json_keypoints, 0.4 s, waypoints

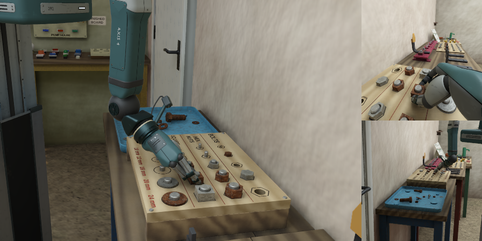R 588 -89 89, 56 38 -73, 57 -82 0, 16, tips 16 26 125, 15 69 126, 6 45 62. Base. Camera 817 -826 486, -32 89 -32, 93 36 5
{"arm": {"points": [520.4, -135.2, 177.0, 577.8, -74.4, 89.2, 598.0, -103.9, 89.2], "thumb": [15.6, 26.1, 124.7], "index": [14.9, 69.2, 125.5], "middle": [6.3, 44.7, 62.4]}, "base": [0.0, 0.0, 0.000]}

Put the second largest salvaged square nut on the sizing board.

{"arm": {"points": [520.6, -134.9, 177.1, 575.1, -70.2, 89.0, 600.9, -107.8, 89.2], "thumb": [15.6, 18.1, 124.7], "index": [14.9, 74.7, 125.5], "middle": [6.3, 44.5, 69.4]}, "base": [0.2, 0.0, 0.000]}
